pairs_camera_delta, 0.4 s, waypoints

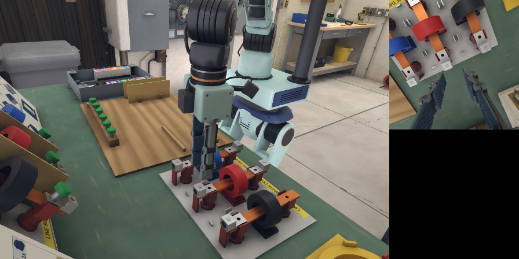R 15 71 558, -5 87 48, 35 47 -81, 38. Base. Camera 491, 5 -87 -48

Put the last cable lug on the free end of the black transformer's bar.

position x=-76 y=-45 z=+87 rotation rx=-0.5 ry=+12.9 rz=+7.1 | base forward=+0 left=+0 turn_left=+0.0
